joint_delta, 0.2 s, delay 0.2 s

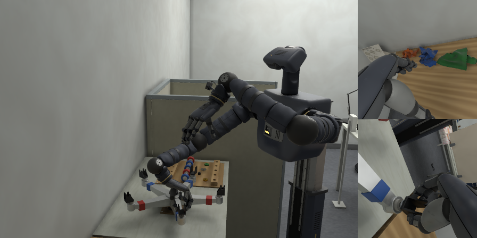R joints 49 22 -51 60 89 -102 -145, 512 -117 884, 10 41 -91, -97 24 0, 25, tips 15 26 124, 24 66 126, 6 66 125, -10 42 56, -22 42 51. L joints 103 32 -73 103 71 -98 66, 546 95 1280, 0 0 -100, -100 0 0, 96, tips 15 12 123, 21 -106 124, 4 -106 125, -13 -107 122, -28 -104 102. Torso joints 791. Base. Camera 1134 1150 1672, -42 -87 -26, -90 43 0

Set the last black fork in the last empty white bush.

R496496498488495506489485t503534487i497482494m499482493r500500501l501499501 B500500500
